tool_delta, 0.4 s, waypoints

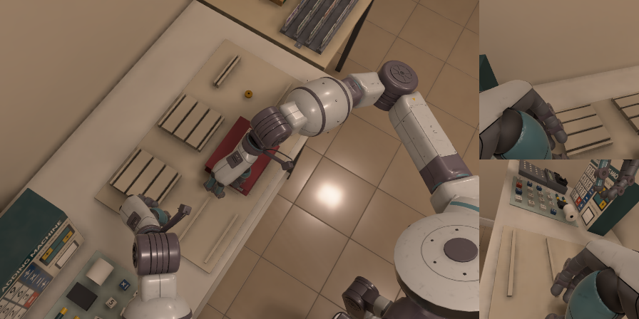R 84 1314 513, 1 100 0, -88 0 -47, 29, tips 26 37 152, 34 86 155, 9 86 154. L -100 1179 387, 31 89 34, 85 -9 -52, 17, tips 21 -39 153, 30 -76 155, 6 -76 155. Base. Camera 1386, 8 91 41, 100 -9 0

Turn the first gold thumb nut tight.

R482498500500500500506t491494501i500500500m500499500 L500500500500500500499t500500500m500500500 B500500500
